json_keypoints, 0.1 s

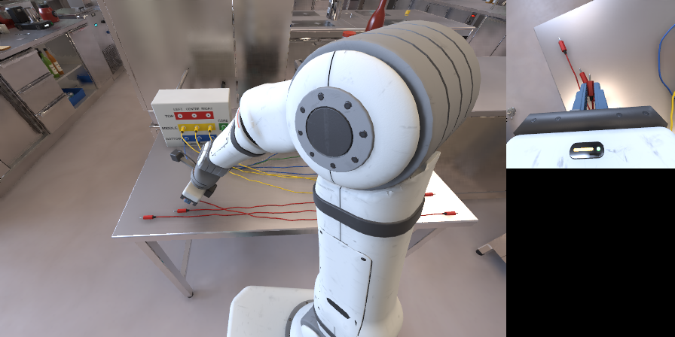R 376 370 70, 11 50 -86, 97 -23 -1, 12. Base. Head 3 46. Camera 4 154 591, 70 4 -72, 5 -100 0
{"arm": {"points": [362.6, 310.5, 173.1, 360.0, 373.8, 69.9, 391.6, 366.4, 69.7]}, "base": [0.0, 0.0, 0.000], "head": [0.053, 0.798]}

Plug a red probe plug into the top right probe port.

{"arm": {"points": [388.0, 312.6, 190.1, 402.5, 373.0, 86.8, 421.2, 365.0, 86.8]}, "base": [0.1, 0.0, 0.000]}
